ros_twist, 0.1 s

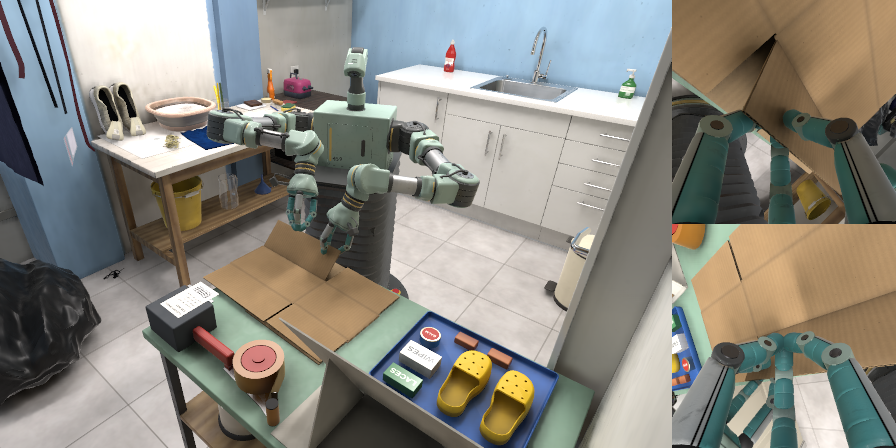R 530 -38 911, 59 7 -81, -80 -13 -59, 0, tips 0 -8 147, 7 4 147, -6 4 147. L 538 49 851, 25 -38 -89, 81 -42 40, 4, tips 0 8 146, 11 -8 143, -4 -8 146. Base. Camera 1539 355 1544, -83 -23 -50, -28 96 1

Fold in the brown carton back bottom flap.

right_twist: {linear: {x: -0.196, y: 0.148, z: -0.097}, angular: {x: 0.06, y: -0.24, z: -0.34}}
right_gripper: {position: 0.001}
right_thumb: {thumb_x: 0.000, thumb_y: 0.000, thumb_z: 0.000}
right_index: {index_x: 0.000, index_y: 0.000, index_z: 0.000}
right_middle: {middle_x: 0.000, middle_y: 0.000, middle_z: 0.000}
left_twist: {linear: {x: 0.000, y: 0.000, z: 0.000}, angular: {x: 0.00, y: 0.00, z: 0.00}}
left_gripper: {position: 0.000}
left_thumb: {thumb_x: 0.000, thumb_y: 0.000, thumb_z: 0.000}
left_index: {index_x: 0.015, index_y: 0.012, index_z: -0.008}
left_middle: {middle_x: -0.011, middle_y: 0.011, middle_z: 0.000}
cmd_vel: {linear: {x: 0.000, y: 0.000}, angular: {z: 0.00}}
